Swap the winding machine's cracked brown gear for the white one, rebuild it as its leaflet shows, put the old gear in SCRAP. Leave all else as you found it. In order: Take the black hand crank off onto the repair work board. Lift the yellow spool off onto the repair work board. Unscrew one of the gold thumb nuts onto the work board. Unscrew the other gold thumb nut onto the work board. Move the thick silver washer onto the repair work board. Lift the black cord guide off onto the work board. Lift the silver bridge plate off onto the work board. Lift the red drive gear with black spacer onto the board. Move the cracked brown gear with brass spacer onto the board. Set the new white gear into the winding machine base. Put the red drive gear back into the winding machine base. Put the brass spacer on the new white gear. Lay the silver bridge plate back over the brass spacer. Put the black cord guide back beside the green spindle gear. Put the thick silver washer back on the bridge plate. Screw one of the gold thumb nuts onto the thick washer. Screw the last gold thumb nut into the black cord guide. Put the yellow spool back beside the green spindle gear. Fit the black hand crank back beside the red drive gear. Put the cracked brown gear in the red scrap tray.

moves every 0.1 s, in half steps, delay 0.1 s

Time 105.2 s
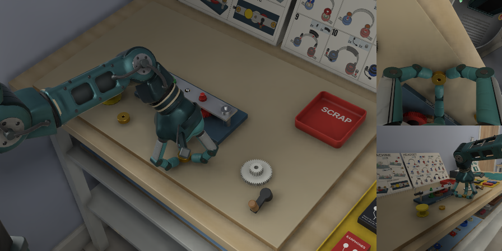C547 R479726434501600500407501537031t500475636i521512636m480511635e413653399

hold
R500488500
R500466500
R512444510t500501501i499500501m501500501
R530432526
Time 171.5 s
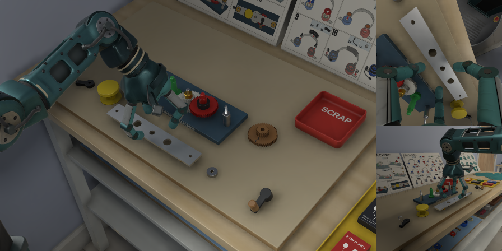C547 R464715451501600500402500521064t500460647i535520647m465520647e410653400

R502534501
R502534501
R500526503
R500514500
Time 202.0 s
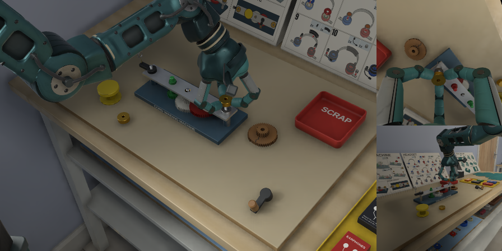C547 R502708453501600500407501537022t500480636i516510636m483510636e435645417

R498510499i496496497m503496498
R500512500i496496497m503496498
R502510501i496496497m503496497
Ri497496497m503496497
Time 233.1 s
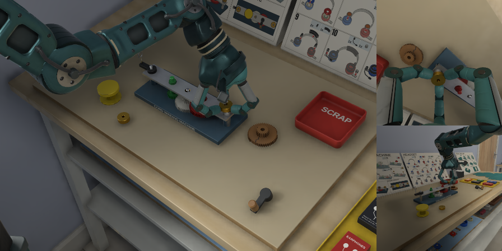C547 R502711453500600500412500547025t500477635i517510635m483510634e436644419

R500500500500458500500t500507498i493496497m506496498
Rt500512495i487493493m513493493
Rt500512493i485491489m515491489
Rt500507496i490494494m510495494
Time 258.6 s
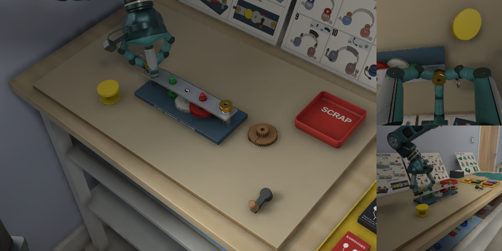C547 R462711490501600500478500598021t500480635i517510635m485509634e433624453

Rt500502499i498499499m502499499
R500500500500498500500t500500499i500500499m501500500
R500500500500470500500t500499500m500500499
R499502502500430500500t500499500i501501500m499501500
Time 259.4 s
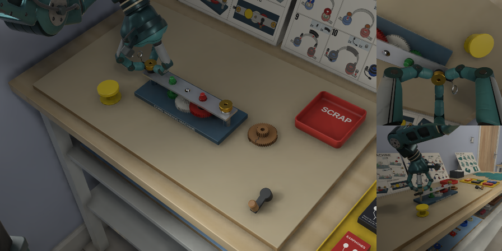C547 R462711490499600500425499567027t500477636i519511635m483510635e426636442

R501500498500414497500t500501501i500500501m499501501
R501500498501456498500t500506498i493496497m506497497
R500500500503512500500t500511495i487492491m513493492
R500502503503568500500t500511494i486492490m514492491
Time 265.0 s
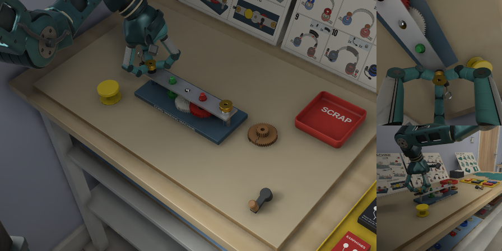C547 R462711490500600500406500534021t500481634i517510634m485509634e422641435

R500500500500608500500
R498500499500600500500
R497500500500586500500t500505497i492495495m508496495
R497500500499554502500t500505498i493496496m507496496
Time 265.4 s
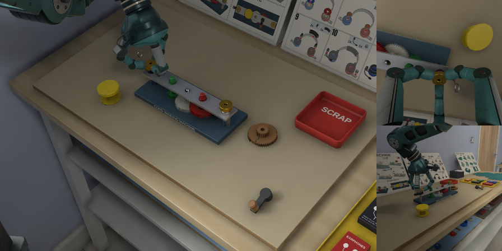C547 R462711490501600501455500590021t500481635i517510634m485509635e430629449

Rt500504498
Rm506497496
Ri494496497
hold
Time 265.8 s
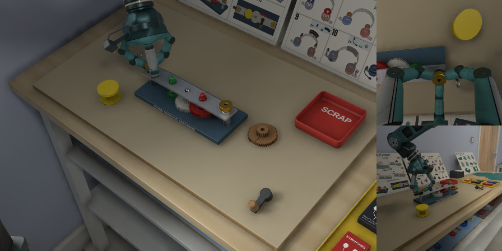C547 R462711489500600500478500598022t500480635i517510634m484509635e434622454

Rt500502499i497498498m503498498
Rt500499500i499500500m501500500
R499500502500478500500i501500500m499500500
R499500502500440500500t500499500i501501500m499501500
R497502500500410500500t500499500
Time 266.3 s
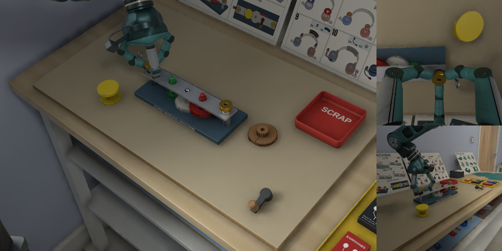C547 R462711490500600500468500595024t500479635i518510635m483510635e433624453

R498500499500396500500i501501500
R500500500501390498500
R503500500501388498500t500500499
R501500498500402497500t500500501i498499501m500500501
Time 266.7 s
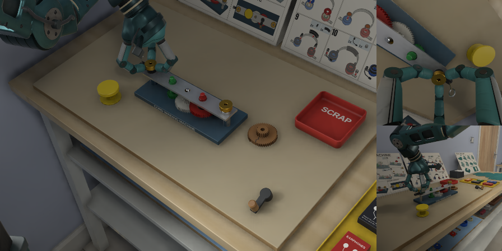C547 R462711490499600500412499547027t500477635i519511635m483510635e424638440

R501500498500444497500t500504499i496498498m504498498
R500500500500494500500t500510496i489494493m511494493
R502500501502552501500t500513493i484491489m515491489
R502500501502592501500t500508496i490494493m510494493
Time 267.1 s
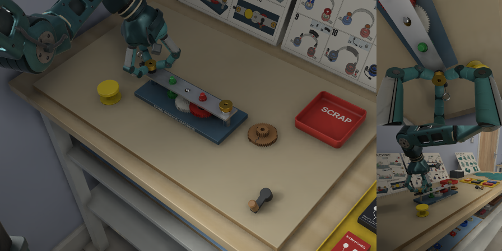C547 R462711489500600500402500520022t500480635i517510635m484509634e421643432

R500500503501610498500t500507496i490495494m509495494
R500498503498610499500
R502498501500602500500m510495494
R502500501499594502500t500507496m509495494
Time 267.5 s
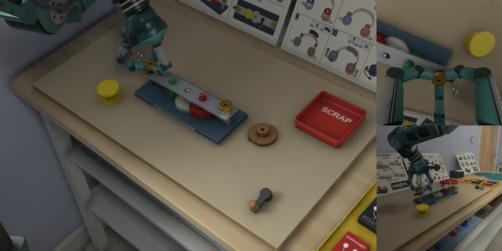C547 R462711489501600500443500582021t500480635i517510635m485509634e427634444

R500498500499566502500t500503499i496497498m504498498
R500498500t500499500i500500501m500500501
R500500500500480500500i501500500m499500500
R499500502500436500500t500499499i501501499m499501499
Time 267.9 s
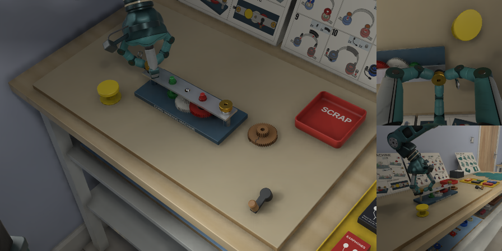C547 R462711490500600500475500597024t500478635i518510636m484509635e434623453

R497500500500408500500
R500500500500394500500
R500502500500388500500
R498502499498388499500
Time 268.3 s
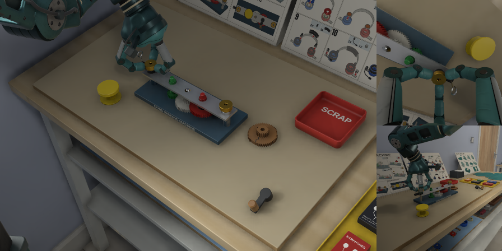C547 R462711490500600501420499560026t500478635i519511634m483510634e426635443

R500500497498410499500t500500502i502501502m498501502
R500500497501452498500t500505499i495497498m504498498
R500500500501506498500t500510495i488493493m511494493
R499502502500562500500t500512493i485491490m514492490
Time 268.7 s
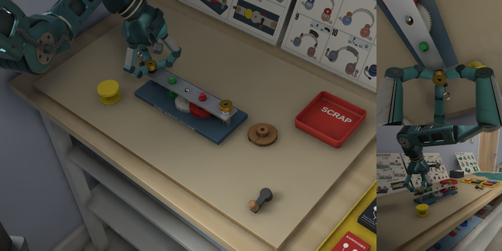C547 R462711489500600500401500514024t500479635i518510635m484509634e421643431

R499500502500598500500t500508496i490494494m510494494
R499500502500612500500t500508496
R499500502500610500500i489494493m510494494
R499498502500600500500t500509495
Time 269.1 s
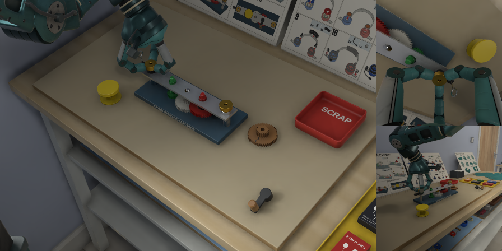C547 R462711489500600500432500573021t500480635i517510634m485509634e425636442

R499500502500590500500t500508496i491495495m509495495
R499500502499558502500t500503498i496498498m504498498
R499500502499520502500t500499500i500500501m500500499
R499500502500472500500t500499500i501500500m499501500
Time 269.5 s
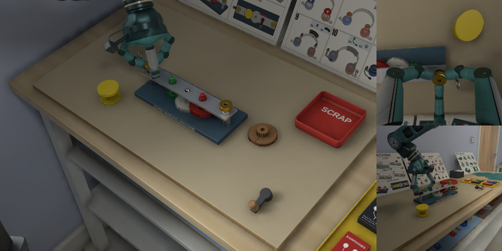C547 R462711489500600500476500597022t500480635i517510635m485509634e433623453

R499500502500432500500t500499500i501501500m499501500
R497500500500406500500
R498500499500394500500
R498500499498390499500
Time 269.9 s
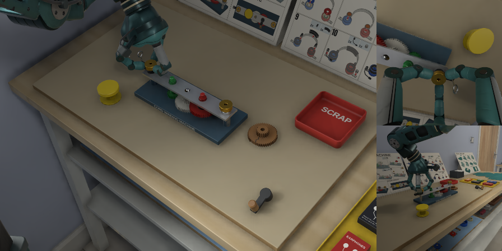C547 R462711490500600500432499573026t500478636i519511635m483510634e428632446

R501500498498390499500t500500499
R501500498498414499500t500503500i498499500m501500501
R500502497500456500500t500508497i491495495m508496496
R498502499500512500500t500512494i485491490m514492490
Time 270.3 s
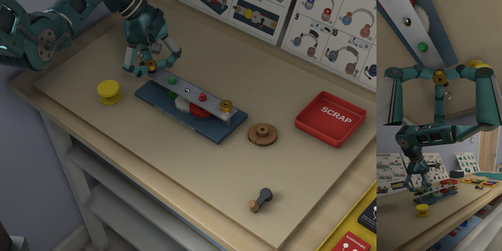C547 R462711490500600499401500514025t500479635i519511635m483510635e421643432

R500502500503568500500m514492490
R500500500501602498500t500509495i489494493m511493492
R500500500500612500500m510494493
R500500500499608502500t500508495
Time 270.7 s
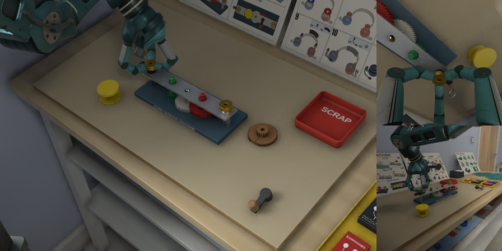C547 R462711490501600501420500560021t500481635i517510634m485509634e424639438

R498500499500600500500t500507496i491495494m509495494
R498500499500586500500t500505497i494496496m506496496
R497500500499552502500t500502499i498499499m502499499
R497500500499510502500t500499500i501500500m501500500
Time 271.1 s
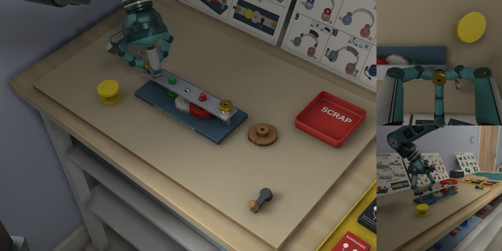C547 R462711490501600500475500597021t500480635i517510634m485509634e432625452

R497500500500460500500t500499500m499500500
R497500500500424500500t500499500i501501500m499501500
R498500499500402500500
R500500500500392500500
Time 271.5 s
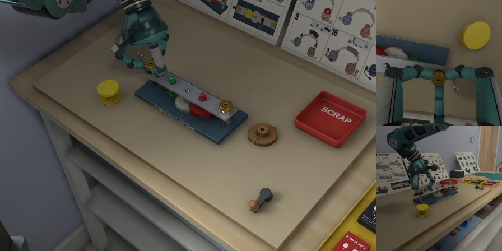C547 R462711490500600500445500584026t500478635i519511635m483510635e430629449

R502500501500388500500m500500499
R500500500501390498500t500500501i501501502m498501501
R500500500501420498500t500501501m499500501
Rt500506498i493496497m507496497
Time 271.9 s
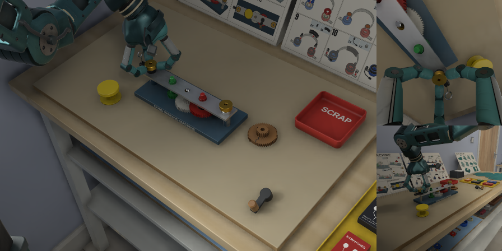C547 R462711489499600500402500521027t500478636i520511636m482510635e422641434

R500500500501524498500t500512493i486492490m514492491
R500502500501576498500i486492490m513492491
R500500503500604500500t500508495i491495494m509495494
R500498503500612500500t500507496
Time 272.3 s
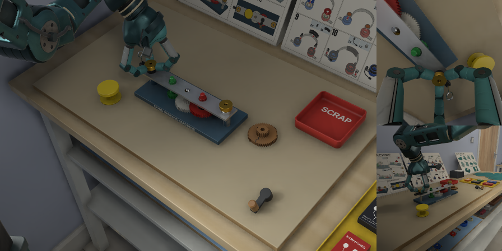C547 R462712489500600500411500546021t500481635i517510634m485509634e422641435

R499498502500608500500t500508495i490494494
R500498503500600500500t500509495m510494494
R500498500499580502500t500508495i491495494m509495494
R500498500499546502500t500507496i492495495m508495495
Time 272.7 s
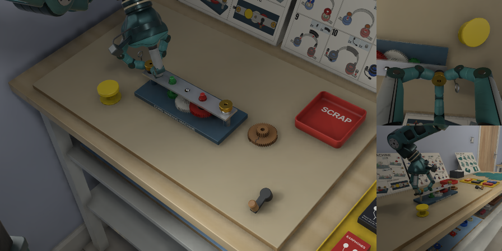C547 R462711489500600501466500594021t500480635i517510634m485509634e430628449

hold
R499498502500502500500t500504498i495497498m505497498
hold
Ri496497498m504497498
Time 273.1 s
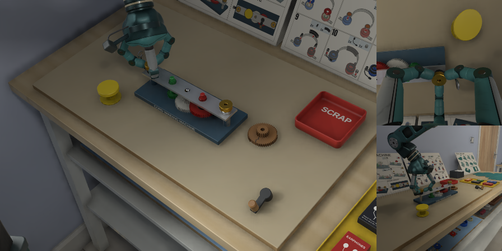C547 R462711489500600500478500598022t500480636i517510635m485509634e434622454

hold
Rt500502499i498499499m502498499
Rt500500499i499500500m501500500
R499500502500476500500t500499500i501500500m499500500
R499500502500440500500t500499500i501501500m499501500
R500502500500412500500t500499500i502501500m498501500
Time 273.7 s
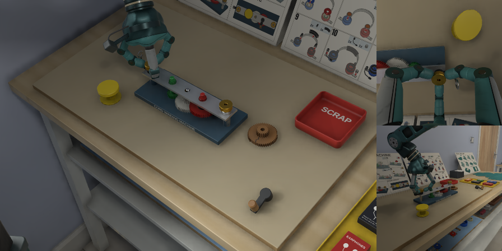C547 R462711490500600500472500596025t500478636i518510636m484509635e433624453

R500502500500398500500
R498500499498392499500i500500499
R500500497500388497500
R500500497501402498500t500503500i498499501m501500501
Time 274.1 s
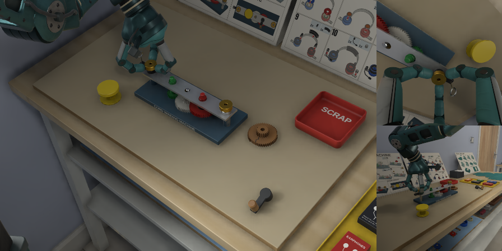C547 R462711490499600500417499556028t500477636i520511635m482510635e425637440

R500500497501444498500t500505498i496498498m504498498
R500500500500494500500t500510495i489494493m511494493
R499502502500552500500t500513492i484491488m516491488
R499500502500592500500t500511493i486492490m515492489
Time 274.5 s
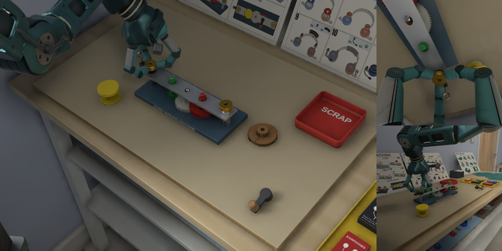C547 R462711489500600500401500516022t500480635i517510635m484509635e421643432

R500500500500610500500t500509494i487493492m512493492
R500498500500610500500t500508496i489494494m510494494
R497498500500602500500t500507497i490494495m509495495
R499500502500594500500t500506497i492495496m507496496
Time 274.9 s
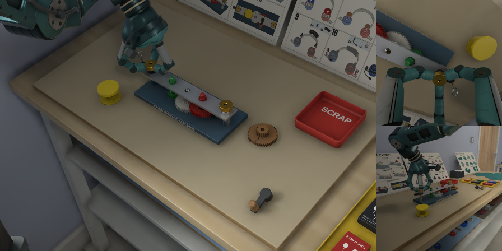C547 R462711490500600501436500576021t500481635i517510634m485509634e427634445

R497500500499566502500t500503498i496498498m504498498
Rt500500499i500500499m500500499
R497500500499482502500t500499499i501500499m500500499
R497500500500440500500t500499499i501501499m499500499
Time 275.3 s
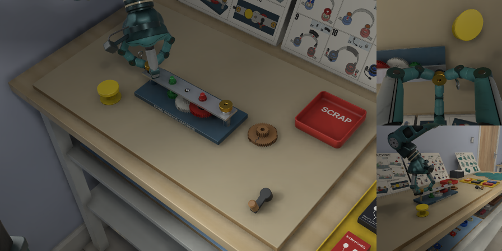C547 R462711489500600500477500597023t500480635i517510635m484509635e434623453

R497500500500414500500t500499500i501501500
R498500499498400499500
R500500500498394499500
R500500500500390500500t500501499
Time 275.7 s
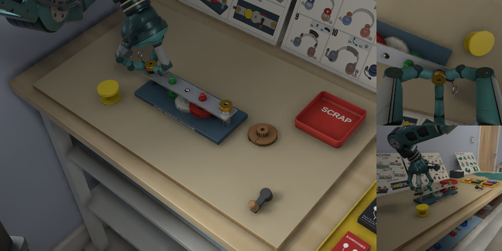C547 R462711490500600500429500571026t500478635i519511634m483510634e426635443

R501500498500402500500t500500501i499499502m500500502
R500500497501442498500t500503500i497498500m502499500
R500502497501494498500t500508497i490494495m509495495
R500502500500552500500t500512493i485491489m514492490
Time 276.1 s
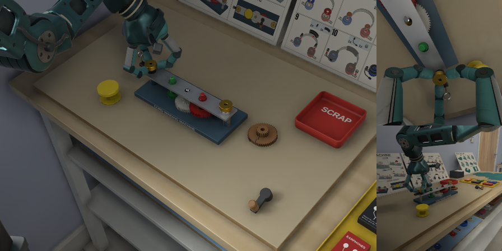C547 R462711489500600500401500514026t500479636i519511636m483510635e421643431

R502502501500592500500t500508495i490494493m510494493
R502500501500610500500t500506497i492496495m508495495
R500498500500610500500
R500498500500602500500t500507496
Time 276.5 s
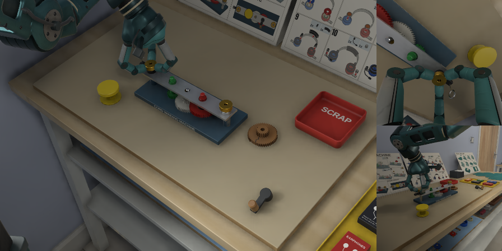C547 R462712490500600500422500563021t500481635i517510634m485509634e425637441

R500500500500594500500
R500500500499564502500t500503498i496498498m504498498
Rt500499500i500500501m501500500
R497500500499482502500t500499500i501501500m499501500
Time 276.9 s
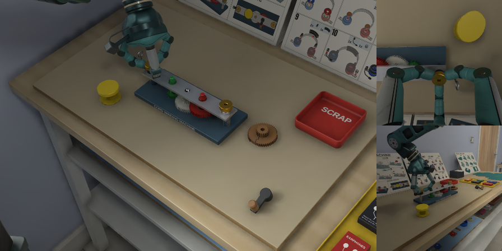C547 R462711490501600500474500597021t500480635i517510635m485509634e433623453

R498500499500440500500t500499500i502501500m498501500
R498500499500414500500
R498500499500400500500
R499500502500392500500
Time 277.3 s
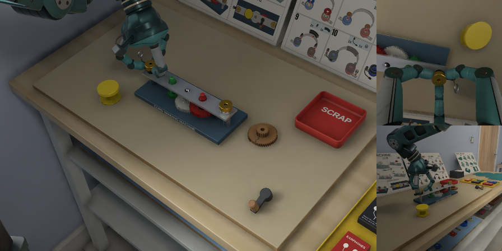C547 R462711490500600500444500583026t500478635i519511635m483510635e429631447

R500500500500388500500i499500500
R501500498501400498500t500503501i498499502m498501502
R500500497501442498500t500504499i496498499m503498499
R500500500501496498500t500509496i489494493m510494494
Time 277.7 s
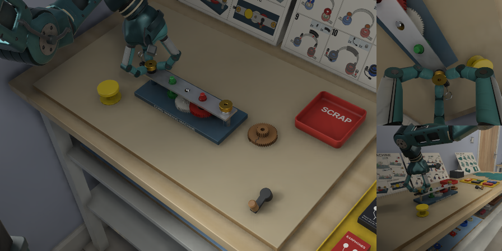C547 R462711490500600500402500521026t500478636i519511636m482510635e422642433

R499502502500552500500t500512492i485491488m515491489
R500500503500592500500t500508495i491495493m509495494
R500498503500610500500t500506497i492496495m508496496
R500498503501612498500t500506497
